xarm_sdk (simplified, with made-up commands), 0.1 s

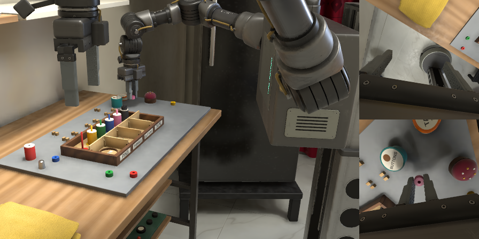R 591 -464 63, 0 0 -100, -58 -82 0, 19. L 499 405 352, 0 0 -100, 0 -100 0, 110. Camera 284 1044 549, 7 -93 -36, -100 -8 2
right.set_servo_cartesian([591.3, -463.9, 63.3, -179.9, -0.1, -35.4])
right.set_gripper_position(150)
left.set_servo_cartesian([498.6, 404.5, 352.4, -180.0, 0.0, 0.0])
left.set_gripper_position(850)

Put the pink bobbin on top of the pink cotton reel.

right.set_servo_cartesian([593.2, -409.5, 87.7, -180.0, 0.1, -35.3])
right.set_gripper_position(0)
left.set_servo_cartesian([499.0, 405.2, 351.9, -180.0, 0.0, 0.0])
